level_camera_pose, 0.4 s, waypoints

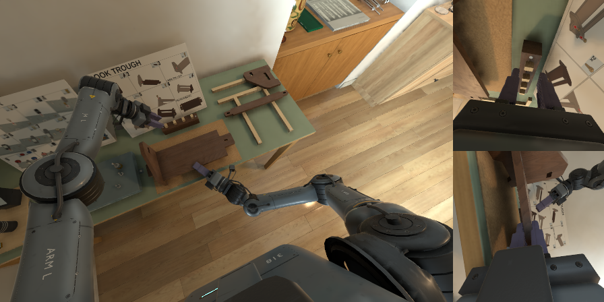R -131 651 175, -83 0 56, 0 -100 0, 14. L -315 609 378, 42 89 18, -40 0 92, 33. Base. Camera 703, 0 93 36, 100 0 0
R467663294417500556500400500014 L421652344542589518460500592033 B500500500

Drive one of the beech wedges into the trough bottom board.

R467662294417499556501400499000 L422661345541589518461499592033
